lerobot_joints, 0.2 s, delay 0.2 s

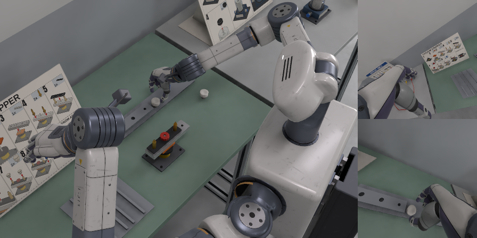R joints 78 59 -107 103 34 -50 99, 582 -301 74, 8 18 -98, 92 -39 0, 27, tips 15 18 124, 15 76 125, 6 44 74, -10 40 66, -21 39 60. L joints 101 65 -44 110 87 -115 40, 432 341 548, 0 0 -100, -100 0 0, 96, tips 15 12 123, 21 -106 124, 4 -106 125, -13 -107 122, -28 -104 102. Torso joints 808. Base. Camera -26 794 1435, 27 -58 -76, -87 -49 6
{"right_j1.pos": 77.6, "right_j2.pos": 59.0, "right_j3.pos": -107.0, "right_j4.pos": 102.5, "right_j5.pos": 33.8, "right_j6.pos": -49.6, "right_j7.pos": 98.7, "right_grip.pos": 28, "right_thumb_x.pos": 14.7, "right_thumb_y.pos": 17.8, "right_thumb_z.pos": 124.4, "right_index_x.pos": 15.3, "right_index_y.pos": 75.6, "right_index_z.pos": 125.2, "right_middle_x.pos": 5.8, "right_middle_y.pos": 43.5, "right_middle_z.pos": 74.0, "right_ring_x.pos": -9.8, "right_ring_y.pos": 40.4, "right_ring_z.pos": 66.3, "right_little_x.pos": -21.0, "right_little_y.pos": 39.5, "right_little_z.pos": 59.7, "left_j1.pos": 101.3, "left_j2.pos": 65.0, "left_j3.pos": -43.5, "left_j4.pos": 109.8, "left_j5.pos": 87.3, "left_j6.pos": -115.0, "left_j7.pos": 39.9, "left_grip.pos": 100, "left_thumb_x.pos": 15.0, "left_thumb_y.pos": 12.0, "left_thumb_z.pos": 123.1, "left_index_x.pos": 21.1, "left_index_y.pos": -105.7, "left_index_z.pos": 124.2, "left_middle_x.pos": 4.0, "left_middle_y.pos": -106.2, "left_middle_z.pos": 125.3, "left_ring_x.pos": -12.5, "left_ring_y.pos": -106.9, "left_ring_z.pos": 121.5, "left_little_x.pos": -28.1, "left_little_y.pos": -104.4, "left_little_z.pos": 102.2, "t1.pos": 808.2, "forward.pos": 0.0, "left.pos": 0.0, "turn_left.pos": 0.0}

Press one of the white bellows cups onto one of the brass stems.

{"right_j1.pos": 76.2, "right_j2.pos": 58.7, "right_j3.pos": -106.8, "right_j4.pos": 100.6, "right_j5.pos": 32.5, "right_j6.pos": -47.6, "right_j7.pos": 99.4, "right_grip.pos": 28, "right_thumb_x.pos": 14.3, "right_thumb_y.pos": 17.9, "right_thumb_z.pos": 124.4, "right_index_x.pos": 15.3, "right_index_y.pos": 75.2, "right_index_z.pos": 125.2, "right_middle_x.pos": 5.8, "right_middle_y.pos": 43.5, "right_middle_z.pos": 73.5, "right_ring_x.pos": -9.9, "right_ring_y.pos": 39.6, "right_ring_z.pos": 65.5, "right_little_x.pos": -21.7, "right_little_y.pos": 39.5, "right_little_z.pos": 59.3, "left_j1.pos": 101.3, "left_j2.pos": 64.9, "left_j3.pos": -43.5, "left_j4.pos": 109.8, "left_j5.pos": 87.3, "left_j6.pos": -115.0, "left_j7.pos": 39.9, "left_grip.pos": 100, "left_thumb_x.pos": 15.0, "left_thumb_y.pos": 12.0, "left_thumb_z.pos": 123.1, "left_index_x.pos": 21.1, "left_index_y.pos": -105.7, "left_index_z.pos": 124.2, "left_middle_x.pos": 4.0, "left_middle_y.pos": -106.2, "left_middle_z.pos": 125.3, "left_ring_x.pos": -12.6, "left_ring_y.pos": -106.9, "left_ring_z.pos": 121.5, "left_little_x.pos": -28.1, "left_little_y.pos": -104.4, "left_little_z.pos": 102.2, "t1.pos": 808.2, "forward.pos": 0.0, "left.pos": -0.1, "turn_left.pos": 0.0}
